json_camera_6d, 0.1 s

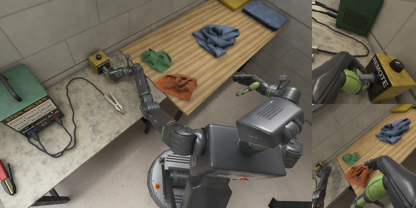R 405 -93 896, -91 16 39, 12 -79 60, 96, tips 15 -12 123, 21 106 124, 4 106 125, -13 107 122, -28 104 102. L -327 -226 1177, -71 -34 61, 66 -62 42, 4, tips 12 -33 124, 16 -60 126, 7 -44 65, -10 -43 57, -22 -42 51. Base. Camera 1022, 13 -46 -88
{"right": {"position": [0.405, -0.093, 0.896], "rotation": [-0.401, -0.595, -0.697, 0.118, -0.788, 0.604], "gripper": 0.096, "thumb": [0.015, -0.012, 0.123], "index": [0.021, 0.106, 0.124], "middle": [0.004, 0.106, 0.125], "ring": [-0.013, 0.107, 0.122], "little": [-0.028, 0.104, 0.102]}, "left": {"position": [-0.327, -0.226, 1.177], "rotation": [-0.236, -0.704, -0.669, 0.660, -0.622, 0.422], "gripper": 0.004, "thumb": [0.012, -0.033, 0.124], "index": [0.016, -0.060, 0.126], "middle": [0.007, -0.044, 0.065], "ring": [-0.010, -0.043, 0.057], "little": [-0.022, -0.042, 0.051]}, "base": [0.000, 0.000, 0.000]}

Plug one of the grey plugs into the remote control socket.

{"right": {"position": [0.405, -0.093, 0.896], "rotation": [-0.400, -0.595, -0.697, 0.118, -0.788, 0.604], "gripper": 0.096, "thumb": [0.015, -0.012, 0.123], "index": [0.021, 0.106, 0.124], "middle": [0.004, 0.106, 0.125], "ring": [-0.013, 0.107, 0.122], "little": [-0.028, 0.104, 0.102]}, "left": {"position": [-0.324, -0.225, 1.176], "rotation": [-0.236, -0.704, -0.670, 0.659, -0.622, 0.422], "gripper": 0.018, "thumb": [0.015, -0.022, 0.124], "index": [0.015, -0.072, 0.125], "middle": [0.007, -0.043, 0.070], "ring": [-0.010, -0.041, 0.063], "little": [-0.021, -0.039, 0.059]}, "base": [0.000, 0.000, 0.000]}
